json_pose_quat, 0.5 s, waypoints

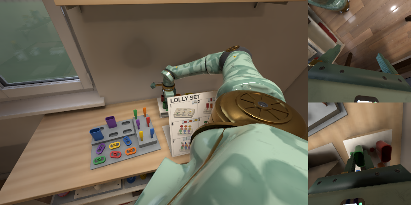R 368 -567 884, 1 1 -100, 68 -74 0, 24. L 323 430 799, 0 0 -100, 0 100 0, 110. Base. Head -54 43. Camera 103 -68 1415, 43 -60 -68, -81 -58 0
{"right": {"position": [0.368, -0.567, 0.884], "rotation": [0.001, -0.932, -0.363, -0.004], "gripper": 0.024}, "left": {"position": [0.323, 0.430, 0.799], "rotation": [0.001, 0.000, -1.000, 0.000], "gripper": 0.110}, "base": [0.000, 0.000, 0.000], "head": [-0.946, 0.746]}

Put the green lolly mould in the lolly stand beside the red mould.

{"right": {"position": [0.367, -0.567, 0.884], "rotation": [-0.004, -0.932, -0.363, -0.001], "gripper": 0.042}, "left": {"position": [0.324, 0.430, 0.798]}, "head": [-0.945, 0.746]}
